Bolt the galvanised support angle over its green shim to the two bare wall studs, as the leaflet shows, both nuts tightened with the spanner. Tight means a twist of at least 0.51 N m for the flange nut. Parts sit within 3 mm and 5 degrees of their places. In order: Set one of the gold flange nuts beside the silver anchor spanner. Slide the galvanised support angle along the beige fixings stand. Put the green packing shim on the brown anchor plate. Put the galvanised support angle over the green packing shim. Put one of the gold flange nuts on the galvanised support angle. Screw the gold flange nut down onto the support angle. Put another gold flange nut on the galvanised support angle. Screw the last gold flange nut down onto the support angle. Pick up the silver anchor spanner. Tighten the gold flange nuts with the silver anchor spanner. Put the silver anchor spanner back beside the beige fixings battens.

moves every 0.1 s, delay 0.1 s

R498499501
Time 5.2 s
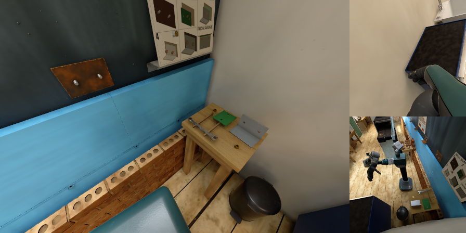C544 R629500259539545581580526447096t515488623i521606624m504606625r487607622l472604602e595521169 E559543

R498498500
R498493500e500495499
R498486500e500488498
R498479501e500481499
R498474501e500478500
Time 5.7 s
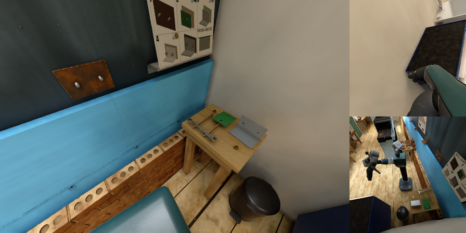C544 R629499259539545581580526447096t515488623i521606624m504606625r487607622l472604602e595522170 E559543

R498473501e500477501
R498475500e500478500
R498478500e500480499
R498480500e501481499
R498479501e501480499
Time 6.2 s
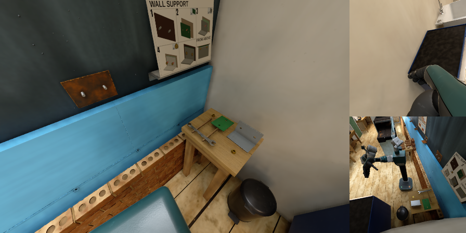C544 R629498259539545581580526447096t515488623i521606624m504606625r487607622l472604602e595521170 E559543

R498477501e500478499
R498477501e500479499
R497479500e501481499
R498478500e501480499
R498477500e500479498
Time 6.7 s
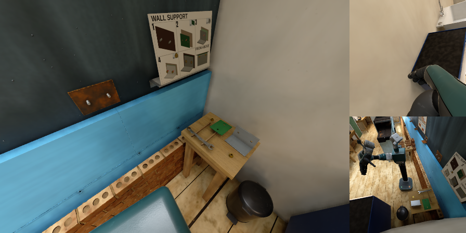C544 R629498259539545581580526447096t515488623i521606624m504606625r487607622l472604602e595522170 E559543

R498477501e500479499
R498479501e501480499
R498481501e501481498
R498485500e501483496
R498491500e501491497
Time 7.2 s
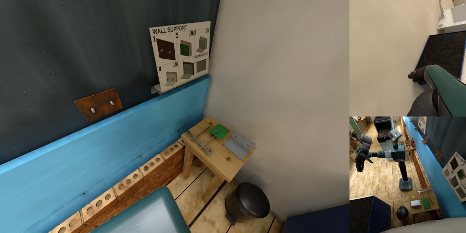C544 R629499259539545581580526447096t515488623i521606624m504606625r487607622l472604602e595521170 E559543

hold
hold
hold
hold
hold
B500500502
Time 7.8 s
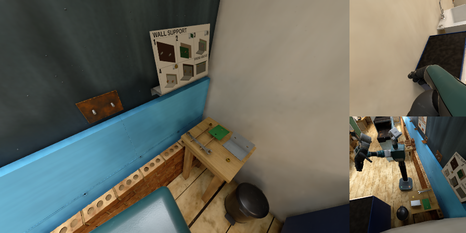C544 R629500259539545581580526447096t515488623i521606624m504606625r487607622l472604602e595521170 E559543

B500500507
B500499514
B501498522
B501498529
B501498536
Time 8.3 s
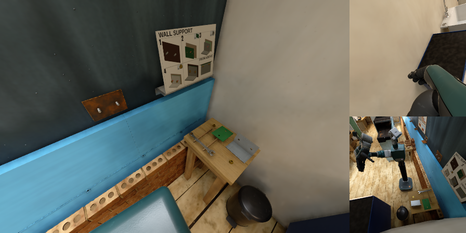C544 R629499260539545581580526447096t515488623i521606624m504606625r487607622l472604602e595521169 E559543

B501498542
B502497549
R497499501 B502497555
B502496560
B502496565
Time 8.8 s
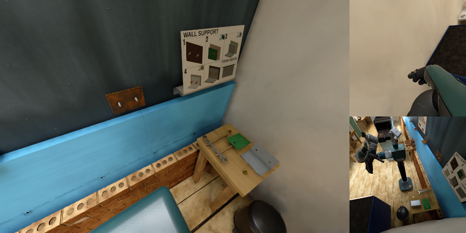C544 R629500260539545581580526447096t515488623i521606624m504606625r487607622l472604602e594521168 E559543

B503496570
B503496575
B503495579
B502495583
B503495585
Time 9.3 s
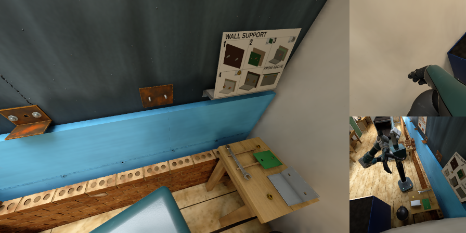C544 R629500260539545581580526447096t515488623i521606624m504606625r487607622l472604602e595521170 E559543

B503495587
B503495588
B503495590
B503495590
B503494590
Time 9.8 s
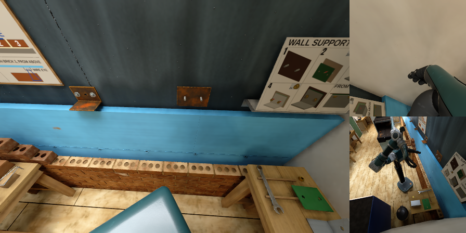C544 R629500260539545581580526447096t515488623i521606624m504606625r487607622l472604602e593521167 E559543

B503495589
B503495588
B503495586
B503495583
B503495580
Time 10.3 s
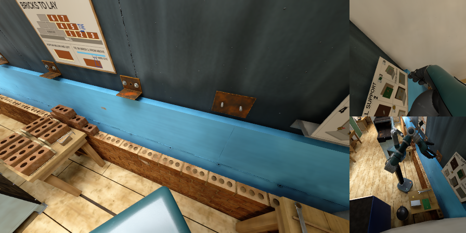C544 R629500260539545581580526447096t515488623i521606624m504606625r487607622l472604602e595521170 E559543

B503496576
B502496572
B502496567
B502496563
B502496557
